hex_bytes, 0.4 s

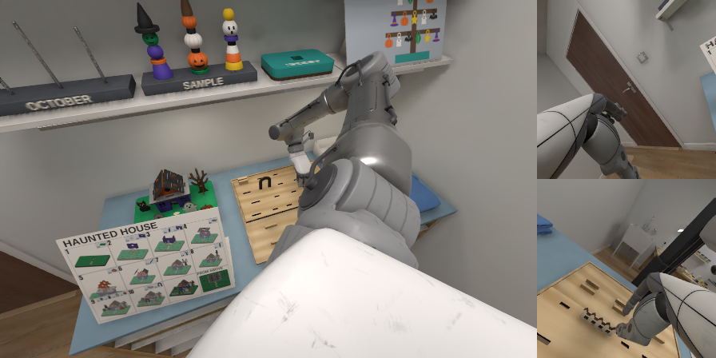R 150 649 570, 4 100 -6, 33 -7 -94, 8, tips 16 33 135, 16 68 135, 7 47 80, -11 44 71. L -584 527 -134, -39 89 25, 75 46 -47, 104, tips 9 10 133, 25 -112 135, 6 -113 135, -11 -113 131. Base. Head -58 47. Camera 1570, 0 73 68, 100 0 0

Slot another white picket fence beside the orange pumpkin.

91A8389468167D17E8EE88008008008008008008008008008008008008038007FF800800800000800800800800800800800800800800800800800800800800800
